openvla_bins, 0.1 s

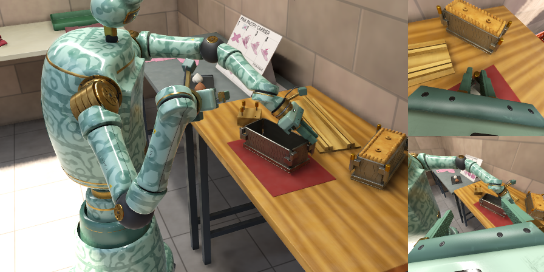R -1 -94 1097, 27 -16 95, 95 -12 -29, 110. L 346 5 1376, 74 67 10, -33 49 -80, 18. Base. Camera 799, -4 -87 -50

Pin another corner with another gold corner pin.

128 128 128 128 128 128 255 128 128 128 128 128 128 60 128 128 128
